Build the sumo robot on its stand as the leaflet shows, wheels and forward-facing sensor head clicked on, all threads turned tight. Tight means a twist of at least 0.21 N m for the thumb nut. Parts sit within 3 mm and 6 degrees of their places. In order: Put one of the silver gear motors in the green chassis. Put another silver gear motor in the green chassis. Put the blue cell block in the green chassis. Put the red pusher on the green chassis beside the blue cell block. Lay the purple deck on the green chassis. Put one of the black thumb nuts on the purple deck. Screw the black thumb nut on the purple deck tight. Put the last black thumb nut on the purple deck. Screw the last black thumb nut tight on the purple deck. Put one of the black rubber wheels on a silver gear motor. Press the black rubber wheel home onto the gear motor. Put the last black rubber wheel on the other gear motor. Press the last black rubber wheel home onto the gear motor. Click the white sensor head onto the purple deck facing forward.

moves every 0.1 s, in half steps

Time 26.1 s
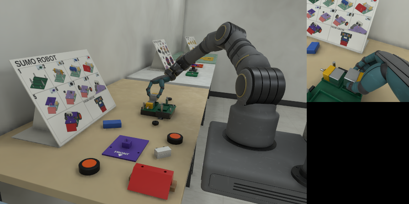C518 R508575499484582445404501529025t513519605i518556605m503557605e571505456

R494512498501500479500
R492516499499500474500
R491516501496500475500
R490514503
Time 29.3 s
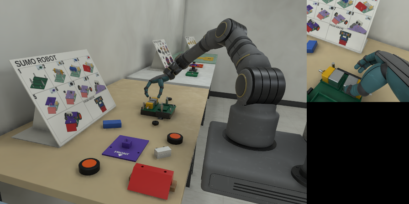C518 R506573498484585450405501532042t512511605i518566605m504567605e571500453

R428436459527534497500
R416452445531542497500
R410466437533550497500
R411476429532554499500
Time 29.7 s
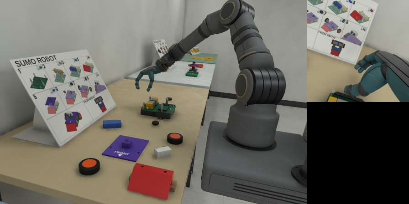C518 R492564491476592468415495552042t512511605i517566605m504567605e569486441

R416484422527560501500
R425492415523562502500
R436498408516564502500
R446504397506564502500
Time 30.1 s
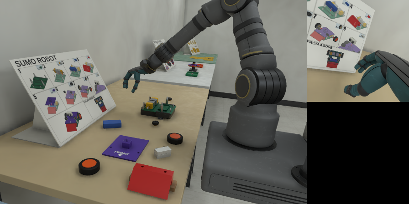C518 R479563478468594491437486576042t512511605i517566605m504567605e565478428

R457512384496564500500
R472526379485558499500
R486542382476548495500
R494554402474536495500
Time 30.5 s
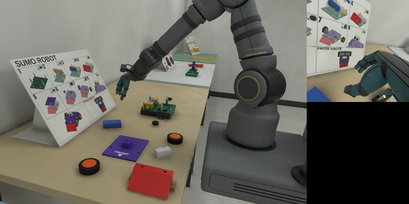C518 R473566459466594496465491593042t512511605i517566605m504567605e558475418

R494558434480524497500
R495550462
R495530483
R498514495498502499500
